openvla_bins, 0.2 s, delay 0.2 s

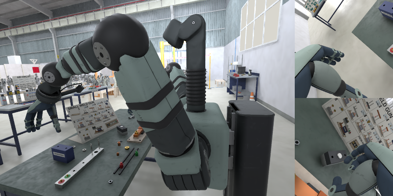R -102 134 1171, 6 98 19, -95 0 32, 20, tips 13 17 91, 14 61 91, 6 36 63, -8 33 56. L -335 102 512, 6 98 19, 95 0 -32, 81, tips 13 10 103, 18 -89 104, 3 -89 105, -11 -90 102. Base. Camera 518, -6 -98 -19

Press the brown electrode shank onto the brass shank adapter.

111 154 108 128 128 128 60 128 129 128 128 128 128 127 128 128 128 128 128 128 128 128 128 128 128 255 128 128 128 128 128 128 128 128 128 128 128 128 128 128 128
